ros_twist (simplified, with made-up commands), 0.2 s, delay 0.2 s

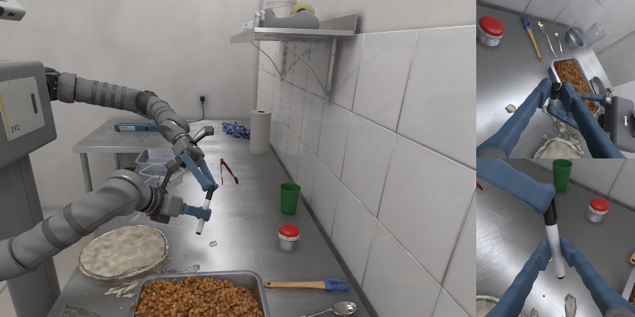R 649 -183 131, 64 56 -54, 73 -66 19, 14. L 666 -135 192, 50 -73 -46, -50 -68 53, 14. Camera 716 -901 565, 4 94 -35, 100 -3 3

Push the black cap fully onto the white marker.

right_twist: {linear: {x: 0.000, y: 0.000, z: 0.000}, angular: {x: 0.00, y: 0.00, z: 0.00}}
right_gripper: {position: 0.000}
left_twist: {linear: {x: 0.000, y: 0.000, z: 0.003}, angular: {x: 0.00, y: 0.00, z: 0.00}}
left_gripper: {position: 0.000}
